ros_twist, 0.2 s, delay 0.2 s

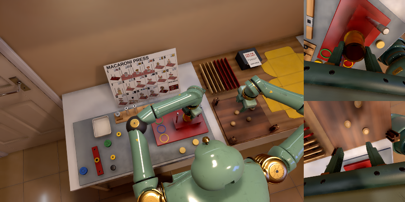R 425 -328 184, 0 0 -100, -99 11 0, 52. L 462 -56 169, 0 1 -100, -95 -32 0, 45. Base. Camera 75 193 1240, 43 -6 -90, -26 -96 -5

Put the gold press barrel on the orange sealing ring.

right_twist: {linear: {x: 0.000, y: 0.000, z: 0.000}, angular: {x: 0.00, y: 0.00, z: 0.00}}
right_gripper: {position: 0.052}
left_twist: {linear: {x: -0.001, y: 0.000, z: -0.016}, angular: {x: 0.00, y: 0.01, z: -1.90}}
left_gripper: {position: 0.034}
cmd_vel: {linear: {x: 0.000, y: 0.000}, angular: {z: 0.00}}
